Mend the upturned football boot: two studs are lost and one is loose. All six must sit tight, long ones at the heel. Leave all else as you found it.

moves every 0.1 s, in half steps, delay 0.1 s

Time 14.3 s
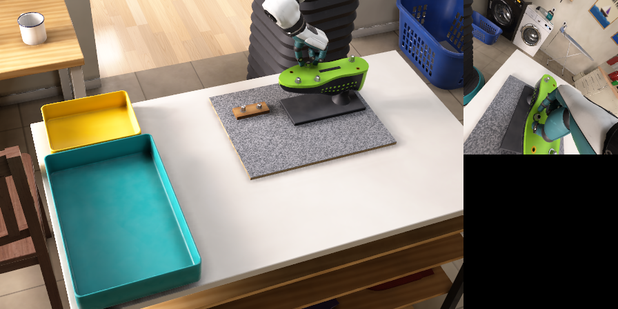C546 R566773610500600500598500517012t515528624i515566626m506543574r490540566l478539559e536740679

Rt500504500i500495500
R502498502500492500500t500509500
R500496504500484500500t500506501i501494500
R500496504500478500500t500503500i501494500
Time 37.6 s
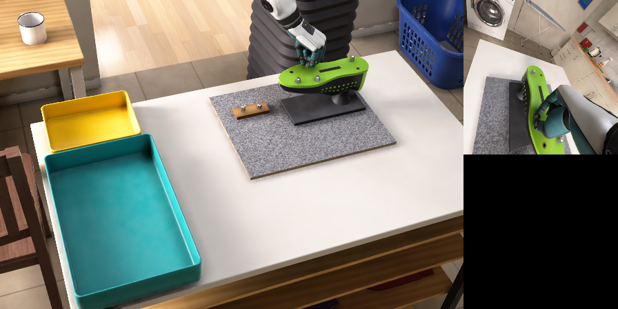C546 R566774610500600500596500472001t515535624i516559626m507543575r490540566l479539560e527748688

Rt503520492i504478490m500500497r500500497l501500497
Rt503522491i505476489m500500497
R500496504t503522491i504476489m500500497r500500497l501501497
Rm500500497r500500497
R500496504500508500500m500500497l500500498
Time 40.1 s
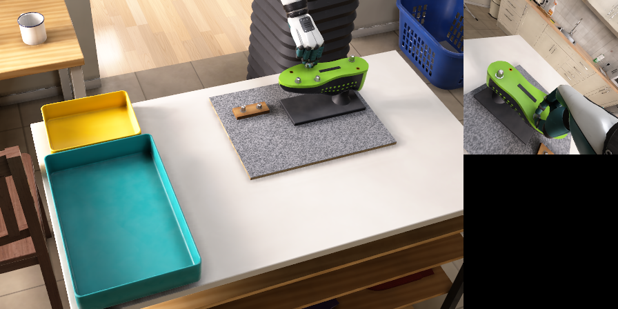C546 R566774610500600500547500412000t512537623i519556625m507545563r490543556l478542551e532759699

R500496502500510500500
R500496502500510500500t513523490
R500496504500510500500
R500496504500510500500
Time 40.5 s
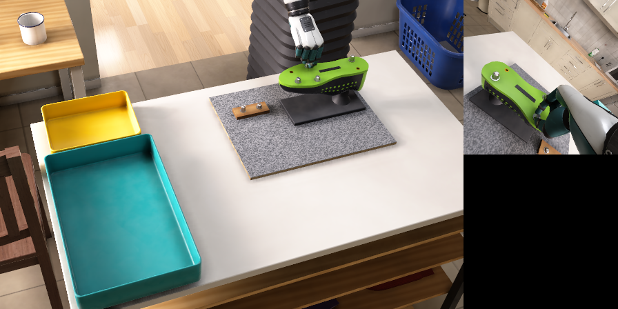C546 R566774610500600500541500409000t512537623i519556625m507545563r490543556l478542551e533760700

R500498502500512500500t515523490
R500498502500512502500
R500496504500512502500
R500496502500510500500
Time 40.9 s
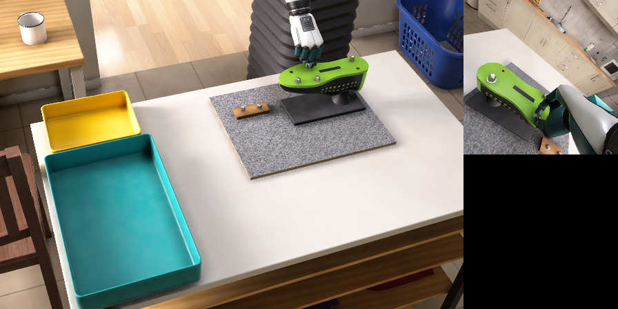C546 R566774610500600500534500406000t513536624i519556625m507545563r490543556l478542551e536761700

R498498502500510500500
R496498504500508502500t492510496i502478490
Rt491508497
hold
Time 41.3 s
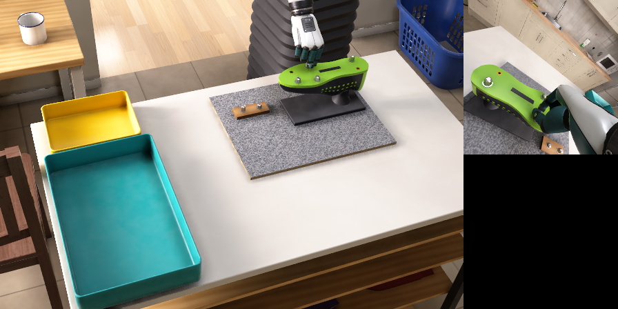C546 R567774609500600500528500404000t526550619i518553624m507545563r490543556l478542551e537761701

R495496506t493509496i503478489
hold
Rt494509496
Rt493502499i502485493m500500502r500499502l500499501
R495494506t491488503i499500498m500499503r500499504l501498505
R495494506500498500500t490479505i498510500m499499509r500496507l501497506
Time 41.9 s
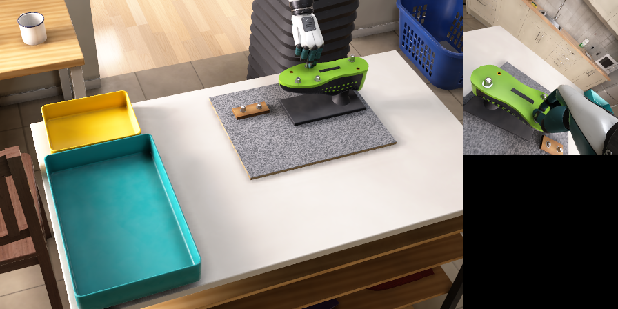C546 R567774609500600500528500404000t525550619i517554625m507545564r490543557l478541551e537761701

Rt490479505i498512501m499499506r500498508l501498507
Rt490479504i498512501
R498500502500498500500t492485502i499506501m500500502
Rt499496501i500501500m500500502
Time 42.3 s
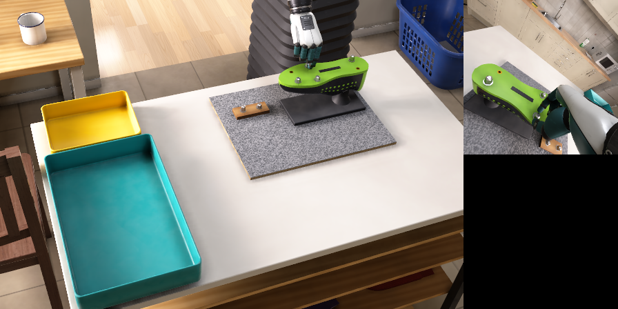C546 R565773610500600500529500404012t514528624i515567625m506544571r490540565l479539559e536761701

Rt501502500i500498500m500500502r500500501
Rt502504500m500500502
Rm500500502
hold
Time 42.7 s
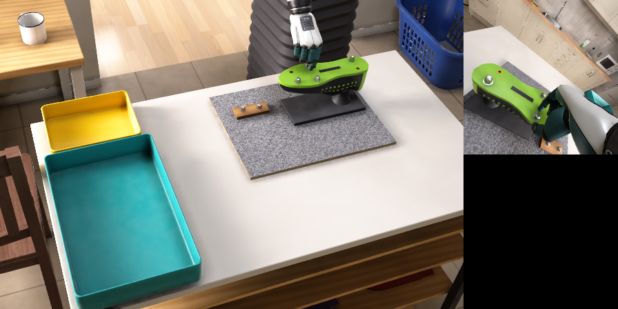C546 R566773610500600500530500404012t514527625i515566626m506544573r490540566l479539559e536761701

R500496502500524500500
R500498502500566500500
R506498501500576500500t500505500i500495500
R508498503500546502500
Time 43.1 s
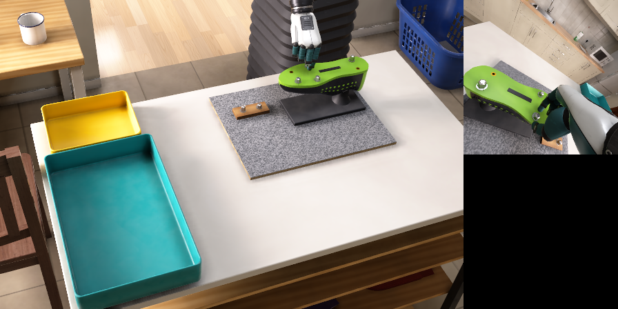C546 R565774610501600500503500400012t515528625i515566626m506544574r490540566l479539559e546763702

R504498502t500505500i500494500
R500498502500502502500t500505500i501494500
R498498502500502500500t500505500i501494500
Rt500505500i501494500
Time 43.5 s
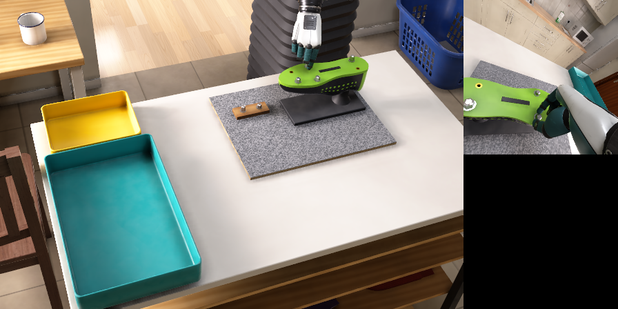C546 R566774609500600500491500400002t515534625i516559626m506544574r490540566l479539559e549763702

R502498502500502500500t501505498i501494498
R502498504500504500500t501514495i502485494m500500498r500500498l500501498
R502498504500504500500t502523490i504477489m500500497r500500497
R502498504500504500500t503525489i505476488l501500497
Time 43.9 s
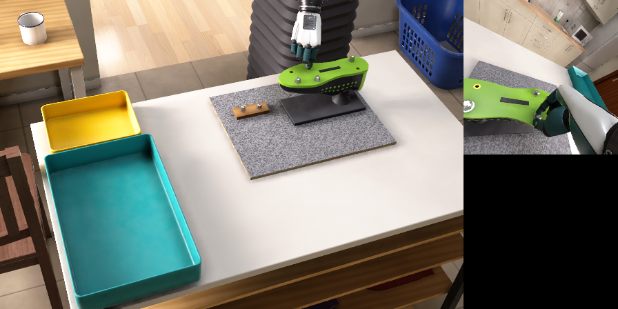C546 R566774609500600500488500401000t515536624i516557626m506544573r490540565l479539558e549763702

R502498504500504502500t503525490i505475489m500500497r500500497l501500498
Rm500500497r500500497l501501498
Rm500500497l500500498
Rm500500497r500500497l500500498
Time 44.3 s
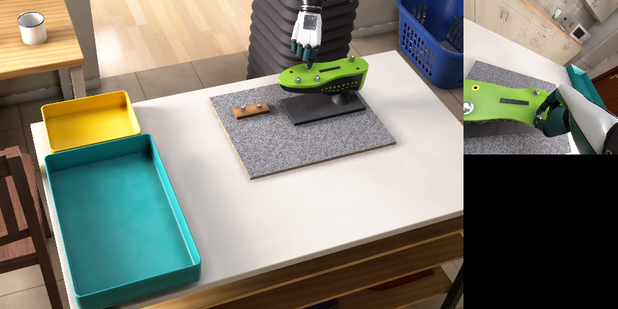C546 R566774609500600500486500401000t514536624i516557626m506544569r490540561l479540555e551763702

R500498502
R500498502500502500500i505475488m500500497r500501497l500501498
R500498502500508500500
R500498504500516500500m500500497r500501498l500501498
R500498504500520500500
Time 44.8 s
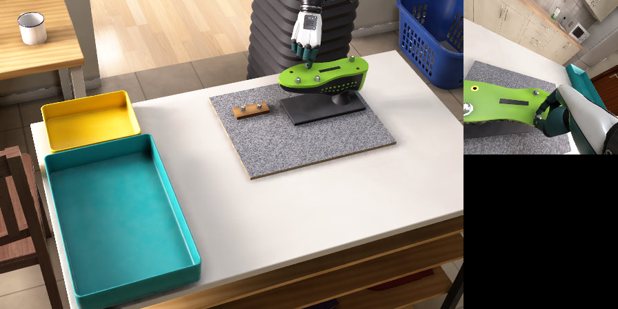C546 R566774609500600500483500401000t514536624i516556626m506544566r490541558l479541553e552763702

R500498504500522500500t505525490m500501497r499501498l500501499
R500498504500522500500
R500498504500522500500
R500496504500520500500
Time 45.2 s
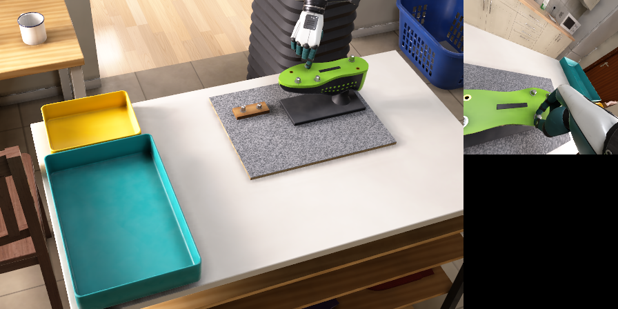C546 R566774609500600500469500405000t513536624i516556626m506545563r490542556l478542551e556762701

R500498504500520500500
R500498504500522502500
R500496504500522502500
R500496504500518500500t509525490i504477489r500501499
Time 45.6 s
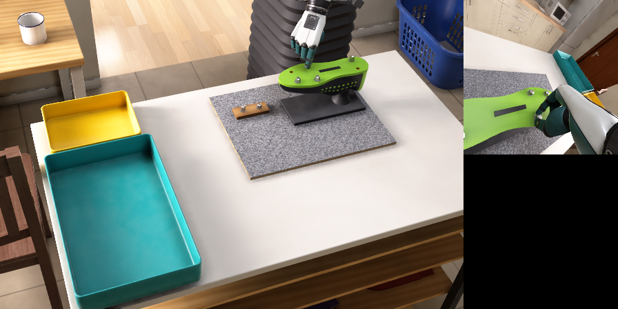C546 R566774609500600500455500411000t511536624i516556625m506545563r490542556l478542551e559761701

R500496504500514500500
R500498504500510500500
R500498504500510500500
R500498504500510500500t510525489
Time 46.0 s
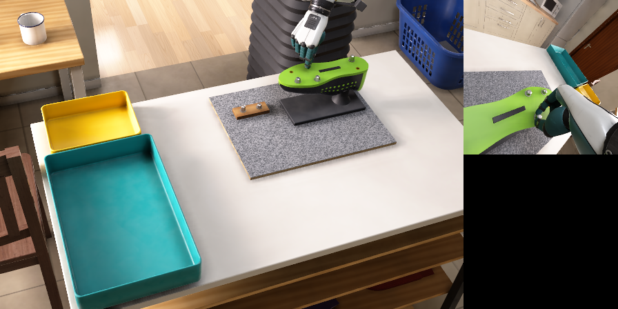C546 R566774609500600500447500415000t512536624i517556625m506545563r490543556l478542551e561761700

R500498502500510500500
R500496502500510500500
R500496504500510502500t511525489
R500498504500510502500
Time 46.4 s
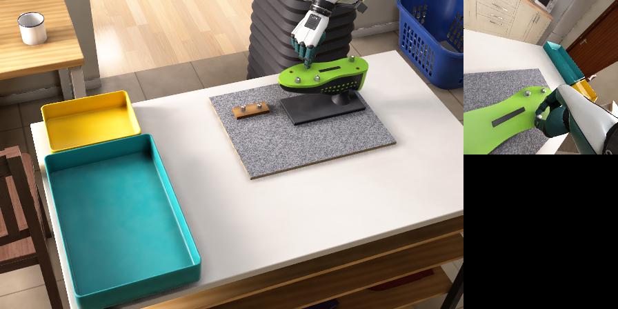C546 R566774609500600500441500419000t512536624i518556625m506545563r490543556l478542551e562760700

R500498504500510500500
R500498504500510500500
R500496504500510500500t501520492i503477489
Rt495512495
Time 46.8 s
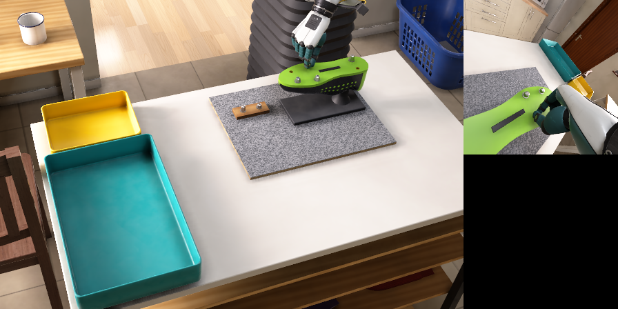C546 R566774609500600500436500423000t523548620i517554625m506545562r490543556l478542551e564759699

hold
Rt492494504i499503501m500498512r500498510l501497508
R501496506
Rt493495503
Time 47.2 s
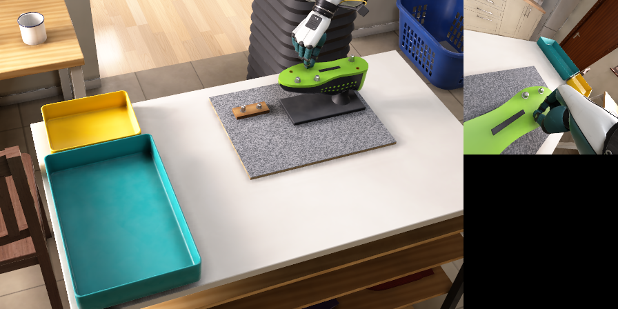C546 R566774609500600500435500424000t522547622i517556626m506543568r490541560l479540555e564759699

Rt494498500i500493498m500500502r500500502
Rt494496500i500494498m500501500r500500501
R498496504t494490501i500501499
R498496504500498500500t494484502i499508500
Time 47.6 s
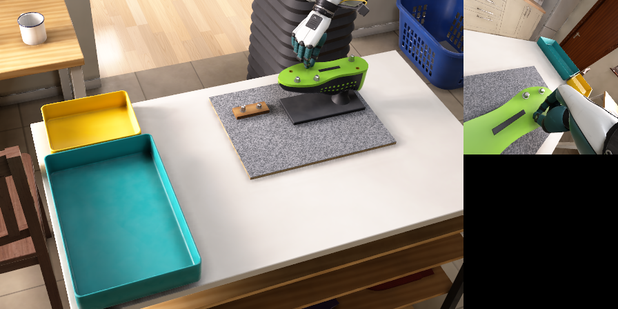C546 R566774609500600500435500424000t521545622i516556625m506544574r490540566l479539559e564759699

R501494506t494483502i499510500m500500501
R501494506500498500500t494484502
R500494504500498500500
Rt500498500
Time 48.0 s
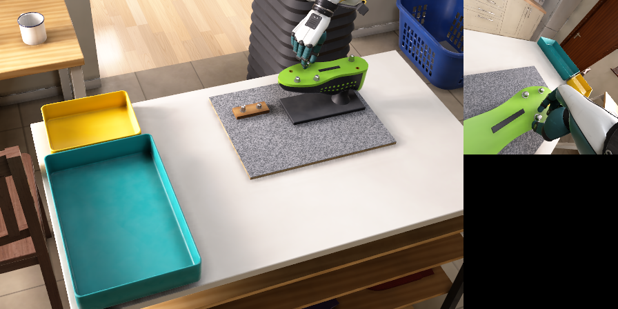C546 R566773610500600500435500424013t515526625i515565625m506544575r490540566l479539559e564759699

hold
Rt501502500
hold
Rt500501500
R500496502500492500500
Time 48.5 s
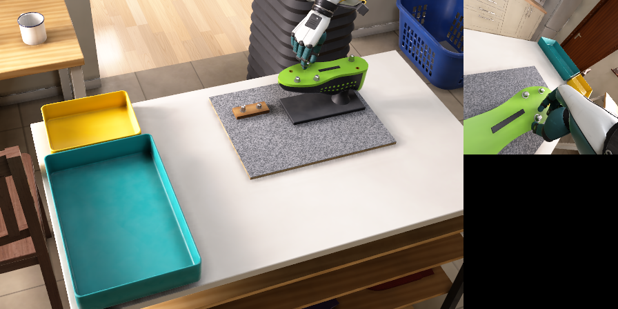C546 R566773609500600500436500423012t515528625i515566625m506544575r490540566l479539559e563759699

R500496502500462500500
R500496504500432500500
R499498506500416500500
R499496506498420498500
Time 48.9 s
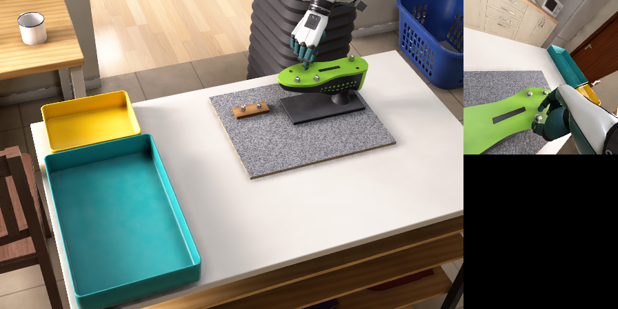C546 R566774610499600501462500408012t515528625i515566625m506544575r490540566l479539559e555762701

R498496504498448498500
hold
R504496502
R504496502500500500500t500505500i500496500
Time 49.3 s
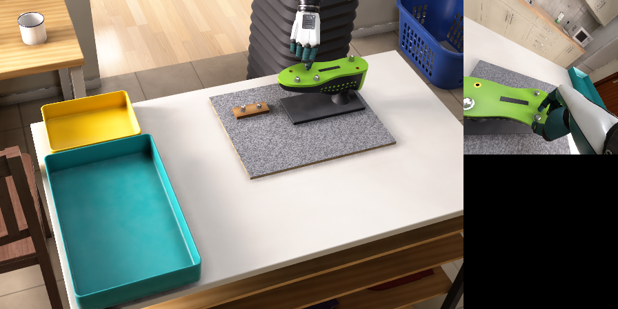C546 R566773610500600500491500400012t515528625i515566625m506544575r490540566l479539559e548763702

R502498502
R498498504t500505500i500495500
Rt500505500i501495500
Rt500505500i501495500
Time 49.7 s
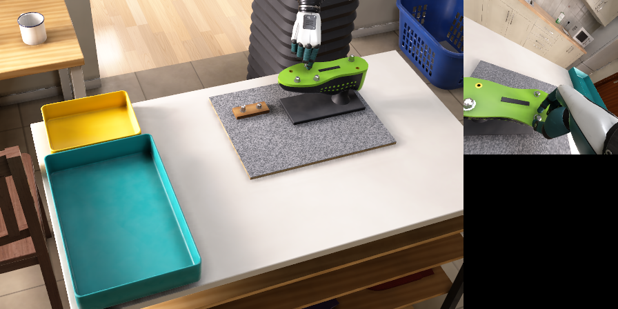C546 R566774610500600500492500400005t515533625i515561625m506544575r490540566l479539559e548763702

Rt499500500i501495500
Ri500495500
Rt500508498i501494498m500500499
Rt502520493i503485493m500500497r500500498l500501498
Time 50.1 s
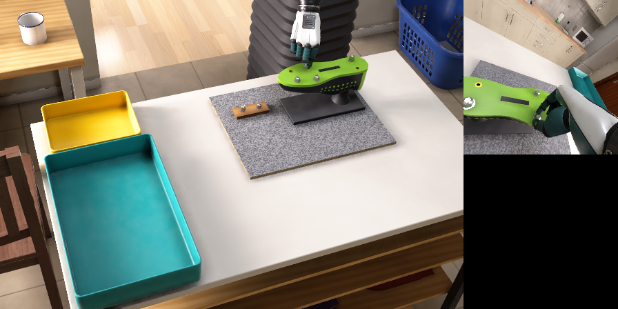C546 R566774610500600500491500400003t515533625i516557626m506544575r490540566l479539559e548763702

Rt504530488i505476488r500500497l501500497
Rt503530487i504475488m500500497
Ri504475488m500500497r500500497l501500497
Rm500500497r500500497
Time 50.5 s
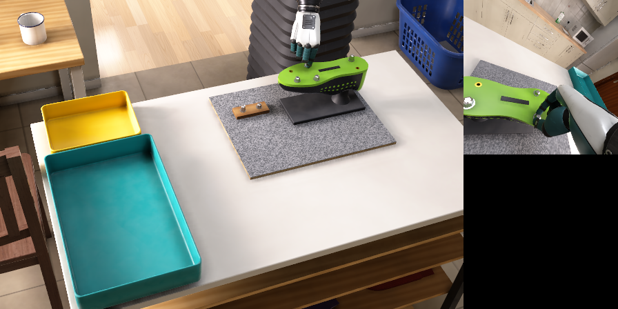C546 R566774610500600500491500400000t515536624i516556625m507544571r490540563l479539556e548763702

R502496502500502500500m500500497l500500498
Rm500500497r500500497l500500498
R502496500500504500500
R502496500500504500500m500500497r500501497l500501498
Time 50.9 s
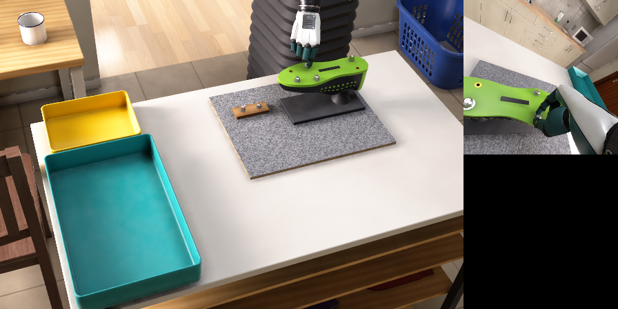C546 R566774610500600500490500400000t515536624i517556625m507544567r490540560l479539554e549763702

R502496502500504500500
R502496502500504500500t504528487m500500497r500501498
Rr500501498l500501499
hold
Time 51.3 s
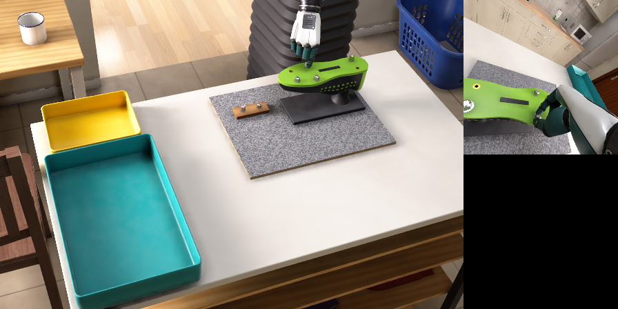C546 R566774610500600500487500401000t515536624i517556625m507544564r490541557l479540552e549763702

Rm500501499r500501499l500501499
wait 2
R502496502500506500500
R502496502500514500500
R502496502500520500500
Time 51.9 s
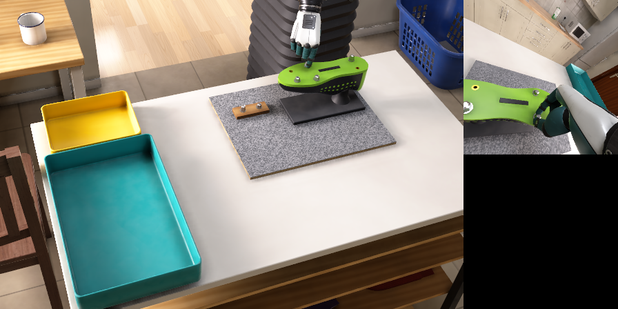C546 R566774610500600500483500401000t515536624i517556625m507545563r490542556l478541551e551763702

R500496502500520500500
R500496502500520502500
R500496502500522502500t506528488r499501500l500501500
R500496502500522500500
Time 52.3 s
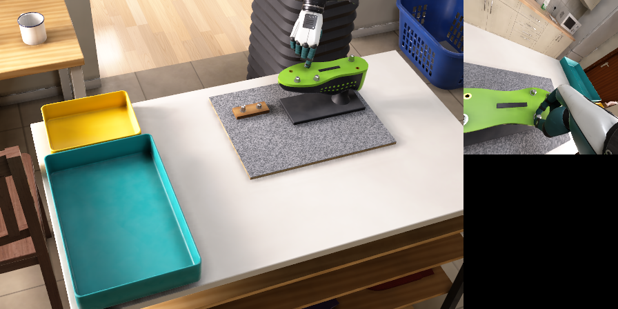C546 R566774610500600500469500405000t513537624i517556625m507545563r490542556l478541551e555762702

R500496502498522500500
R500496502500522500500t508528488
R500496502500522500500
R500496502500518500500
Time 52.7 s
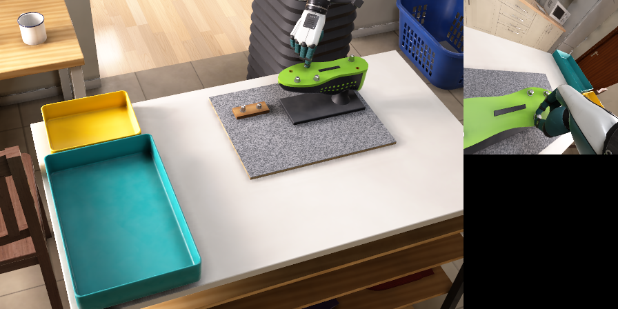C546 R566774610500600500455500411000t512536624i517556625m507545563r489543556l478542551e558762701

R500496502500514502500t511528488
R500496502500512502500
R500496504500510500500
R500496504500510500500
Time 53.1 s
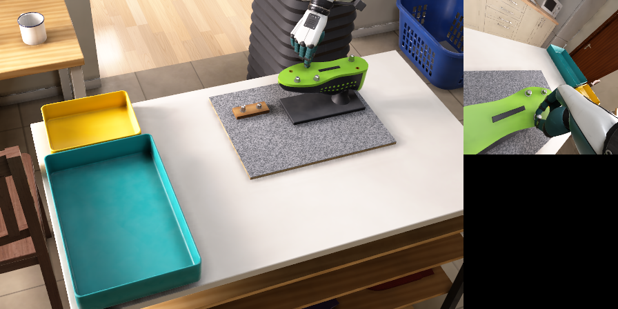C546 R566774610500600500447500415000t512536624i517556625m507545563r489543556l478542551e560761701

R500496502500510500500t512529487
R500496502500510500500
R500496504500510500500
R500496504500512500500t513529487
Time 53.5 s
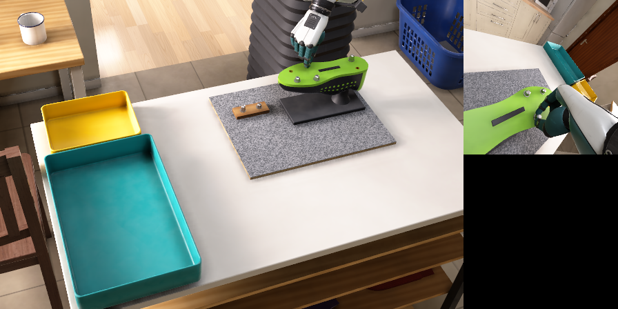C546 R566774610500600500442500419000t512536624i518556625m507545563r489543556l478542551e562760700

R500496502500512500500
R500496504500510500500
R498496504500510500500t514529487i503476488
R498496504500508502500
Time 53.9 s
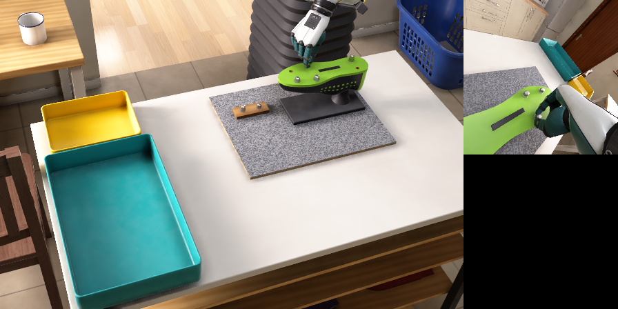C546 R566774610501600500436500423000t520540623i518555625m507545563r489543556l478542551e563760699

Rt504523489
R501496508t494514493i504476488
hold
R503496510500500500500t489492505i499505501m500499511r501497510l501497509
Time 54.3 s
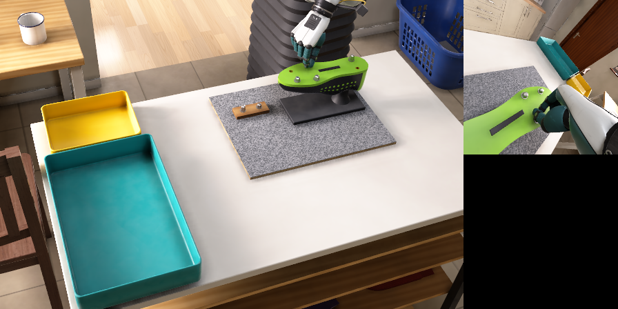C546 R566774609500600500435500424000t525551619i517553624m507545563r489543556l478542551e563759699

Rt490480505i498511501
R501496508t491478504i499512501
R499496506502498500500t491479502r500500502l500500502
Rt492484501
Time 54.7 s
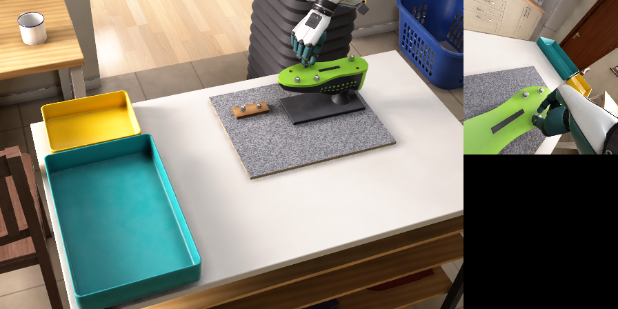C546 R566773610500600500435500424008t516531624i515565625m507544574r490540566l479539560e563759699

R500496502500496500500t498496500
Rt501500500
R502496502t501503500
Rt501502500
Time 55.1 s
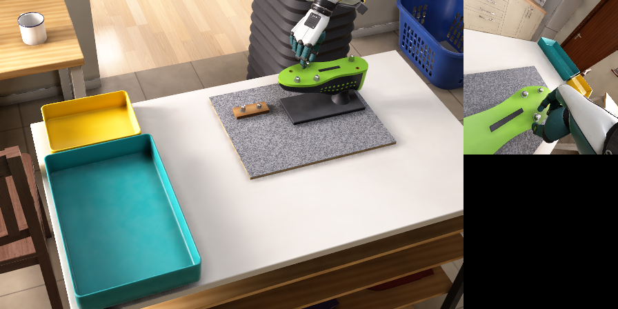C546 R566773610500600500436500423013t515527624i515566626m507544574r490540566l478539560e563759699

hold
hold
R500498504500466500500
R500498504500432500500
R500498504500414500500
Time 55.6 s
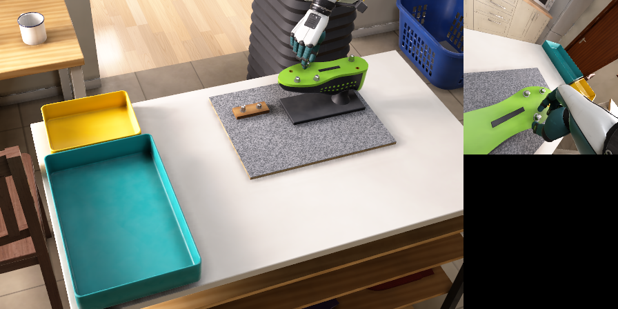C546 R566774610500600501454500411012t515528624i515566626m507544574r490540566l478539560e559761701

R500498504498420498500
R500498504498446498500
hold
R504496502500494500500
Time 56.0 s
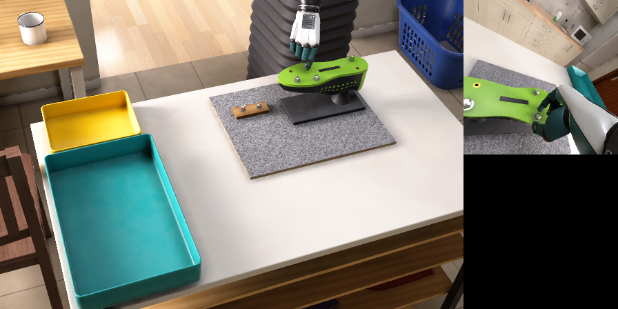C546 R566774610500600500491500400012t515528624i515566625m507544574r490540566l478539560e548763703

Rt500504500i500495500
hold
Rt500504500i500495500
Rt500504500i500494500
